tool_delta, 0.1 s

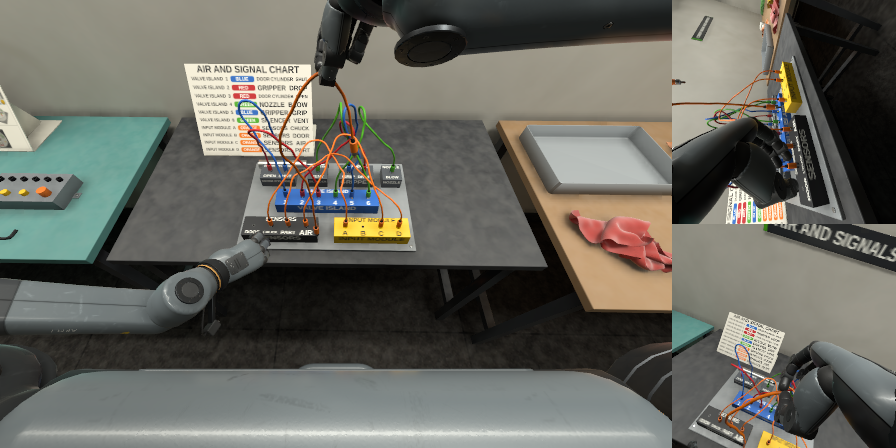R -17 196 367, -34 94 2, 5 0 100, 0, tips 17 37 108, 24 51 109, 6 45 63, -14 42 56. L -210 578 288, -28 73 62, -89 5 -45, 25, tips 17 -26 123, 25 -67 125, 6 -67 125, -14 -68 121. Base. Head 0 57. Camera 714, 0 84 54, 100 0 0

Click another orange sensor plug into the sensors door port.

R543490517496500511500t500506497i499494496m500500500r500500500 L500500500t500500500i500500500m500499500r500501500 B500500500
